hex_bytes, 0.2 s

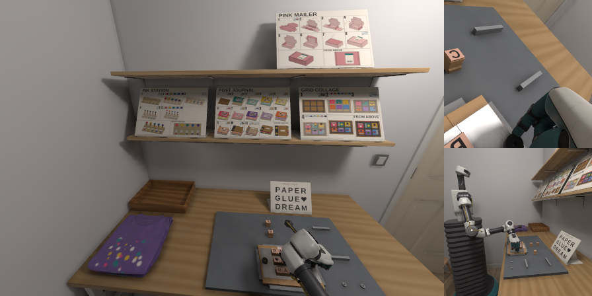R 387 696 409, 1 100 2, 96 -1 29, 9, tips 16 30 124, 15 63 125, 7 45 63, -10 43 56, -22 42 51. Base. Camera 757, 0 37 93, 100 0 0

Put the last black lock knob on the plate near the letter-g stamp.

8057FC7FE7F97F0D89FFF800800800800800800800800800800800800800800800800800800
